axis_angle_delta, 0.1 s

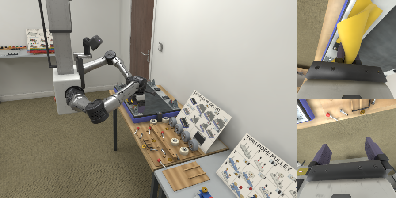R 407 -448 261, 0 0 -100, 0 -100 0, 94. L 492 -48 94, 0 0 -100, 94 35 0, 13. Base. Camera -21 -1539 932, 37 81 -46, 92 -38 7

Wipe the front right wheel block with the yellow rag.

right position: 0.0 0.0 0.0
left position: -0.9 0.1 -0.1; rotation: 0.80 0.59 0.03 0.1; gripper: 0.6
